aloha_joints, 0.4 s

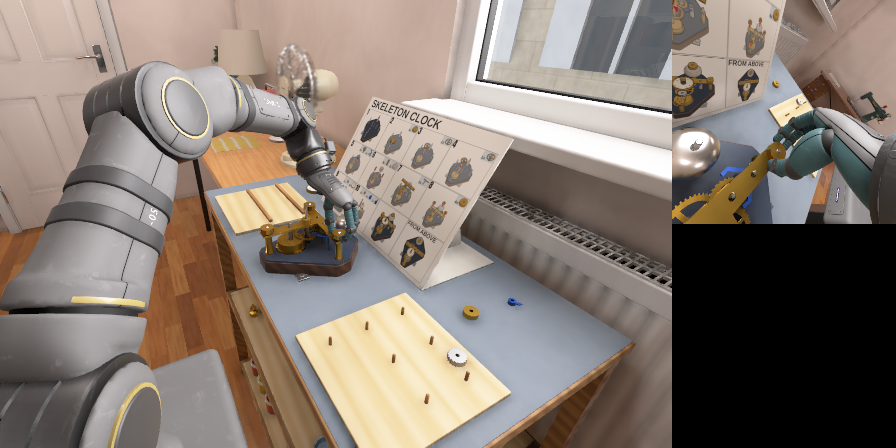R joints -64 47 -25 65 -13 90 121, 430 293 90, 0 0 -100, 26 -97 0, 21, tips 11 22 105, 22 55 105, 5 55 106. Torso joints 450. Base. Camera 158 -196 428, 41 76 -50, 88 -47 1
[-1.123, 0.828, -0.444, 1.130, -0.235, 1.565, 2.106, 0.26, 0.011, 0.022, 0.105, 0.022, 0.055, 0.105, 0.005, 0.055, 0.106, 0.450, 0.000, 0.000, 0.000]

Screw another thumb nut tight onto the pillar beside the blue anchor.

[-1.185, 0.682, -0.430, 1.369, -0.376, 1.312, 1.920, 0.35, 0.011, 0.018, 0.104, 0.022, 0.058, 0.105, 0.005, 0.059, 0.106, 0.450, 0.000, 0.000, 0.000]
